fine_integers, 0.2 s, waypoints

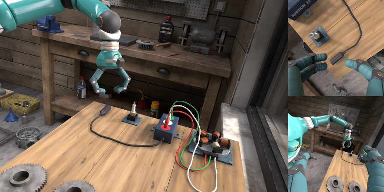R 463 -140 259, -18 98 -8, 94 20 26, 126, tips 0 -75 146, 12 74 147, -12 74 147. L 526 323 90, 14 -9 -99, -65 -76 -2, 36, tips 0 28 129, 12 -26 130, -12 -26 131. Base. Camera 811 -322 398, -23 89 -40, 94 30 14
46289,-13977,25941,-9637,-15346,-12288,12610,0,-7489,14559,1152,7363,14674,-1151,7363,14674,52572,32284,8970,28968,-10798,2557,3639,0,2759,12937,1152,-2590,13044,-1151,-2590,13077,0,0,0

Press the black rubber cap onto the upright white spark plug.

46302,-13966,25920,-9639,-15341,-12282,12610,0,-7487,14559,1152,7360,14675,-1151,7360,14675,52014,32515,8405,28164,-13112,1724,3601,0,2752,12939,1151,-2625,13036,-1152,-2626,13067,-11,-3,1
